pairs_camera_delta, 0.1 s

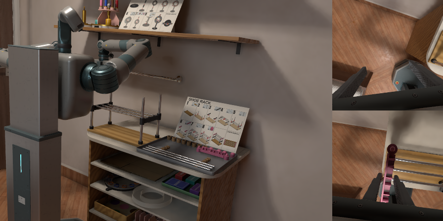R -413 -161 1960, -8 97 22, 84 19 -52, 36. L -730 -165 2013, -9 97 22, 99 11 -11, 128. Base. Camera 602, 8 -97 -22

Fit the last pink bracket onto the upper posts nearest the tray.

R: position x=+2 y=-7 z=-2 rotation rx=+0.1 ry=+0.0 rz=+0.0 | L: position x=+0 y=+0 z=+0 | base forward=+0 left=+0 turn_left=+0.0
